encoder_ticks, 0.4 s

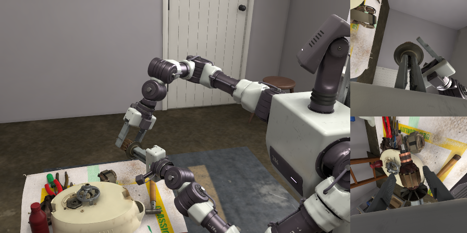R joints 103 63 -87 110 -76 -6 19, 567 -318 214, 49 12 -87, -76 -44 -48, 68. L joints 36 -5 -51 93 -15 -25 -59, 541 -280 214, 49 -87 -1, 1 -1 100, 7. Torso joints 478. Camera 657 718 828, -23 -87 -43, -97 24 2
3221,2760,1059,3296,1179,1981,2268,68,2460,1990,1467,3111,1881,1758,1378,7,478

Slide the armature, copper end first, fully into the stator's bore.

3220,2761,1059,3298,1181,1979,2268,95,2459,1990,1467,3111,1885,1764,1375,0,479
